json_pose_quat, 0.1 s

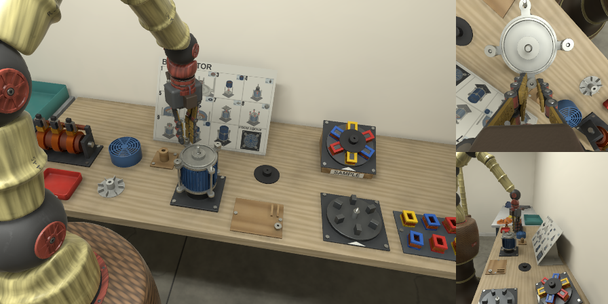R 549 89 980, 0 0 -100, -90 43 0, 18. Base. Camera -72 -399 1614, 66 36 -66, 51 -86 4
{"arm": {"position": [0.549, 0.089, 0.980], "rotation": [0.001, -0.536, 0.844, 0.001], "gripper": 0.018}, "base": [0.000, 0.000, 0.000]}

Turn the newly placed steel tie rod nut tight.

{"arm": {"rotation": [0.001, -0.532, 0.847, 0.001], "gripper": 0.033}}
